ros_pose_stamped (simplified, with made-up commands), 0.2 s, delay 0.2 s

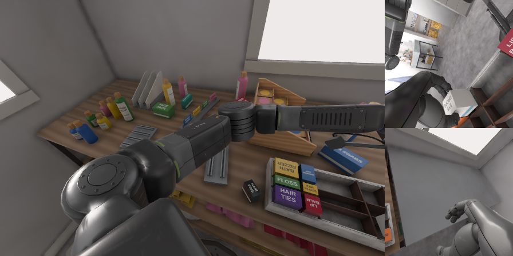R 514 -341 282, 0 1 -100, 94 -34 -1, 56, tips 15 11 124, 24 82 125, 6 82 125, -10 40 66, -21 39 59. L 474 -137 110, 24 -44 -87, 87 49 0, 36, tips 15 -21 124, 24 -72 125, 6 -72 125, -10 -43 56, -22 -42 51. Base. Head 52 40. Camera 109 65 497, 39 60 -70, 78 -62 -10
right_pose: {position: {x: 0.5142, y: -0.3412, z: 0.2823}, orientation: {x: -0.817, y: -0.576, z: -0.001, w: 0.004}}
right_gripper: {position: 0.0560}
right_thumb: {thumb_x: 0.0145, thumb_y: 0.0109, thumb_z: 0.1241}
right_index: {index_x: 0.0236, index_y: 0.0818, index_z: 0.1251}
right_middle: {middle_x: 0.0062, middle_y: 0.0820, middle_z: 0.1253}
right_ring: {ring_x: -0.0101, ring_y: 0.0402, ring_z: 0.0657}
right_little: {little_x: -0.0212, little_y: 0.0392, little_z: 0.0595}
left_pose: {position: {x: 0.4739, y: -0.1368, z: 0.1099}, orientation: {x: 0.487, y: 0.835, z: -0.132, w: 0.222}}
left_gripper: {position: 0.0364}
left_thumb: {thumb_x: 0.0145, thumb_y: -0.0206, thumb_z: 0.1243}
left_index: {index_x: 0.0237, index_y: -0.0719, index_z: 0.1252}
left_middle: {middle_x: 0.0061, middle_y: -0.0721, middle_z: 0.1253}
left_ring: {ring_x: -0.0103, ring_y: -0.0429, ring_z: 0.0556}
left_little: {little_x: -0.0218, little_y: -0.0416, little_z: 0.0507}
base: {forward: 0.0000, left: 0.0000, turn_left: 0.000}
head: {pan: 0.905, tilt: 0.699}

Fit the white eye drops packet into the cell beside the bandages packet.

right_pose: {position: {x: 0.5141, y: -0.3412, z: 0.2823}, orientation: {x: -0.817, y: -0.576, z: -0.001, w: 0.004}}
right_thumb: {thumb_x: 0.0146, thumb_y: 0.0109, thumb_z: 0.1241}
right_index: {index_x: 0.0236, index_y: 0.0820, index_z: 0.1251}
right_middle: {middle_x: 0.0062, middle_y: 0.0820, middle_z: 0.1252}
right_ring: {ring_x: -0.0102, ring_y: 0.0401, ring_z: 0.0658}
right_little: {little_x: -0.0215, little_y: 0.0392, little_z: 0.0588}
left_pose: {position: {x: 0.4743, y: -0.1379, z: 0.0998}, orientation: {x: 0.490, y: 0.830, z: -0.134, w: 0.230}}
left_gripper: {position: 0.0214}
left_thumb: {thumb_x: 0.0154, thumb_y: -0.0308, thumb_z: 0.1228}
left_index: {index_x: 0.0227, index_y: -0.0662, index_z: 0.1242}
left_middle: {middle_x: 0.0061, middle_y: -0.0679, middle_z: 0.1237}
left_ring: {ring_x: -0.0105, ring_y: -0.0433, ring_z: 0.0554}
left_little: {little_x: -0.0212, little_y: -0.0411, little_z: 0.0516}
base: {forward: 0.0000, left: 0.0002, turn_left: 0.000}
head: {pan: 0.903, tilt: 0.699}
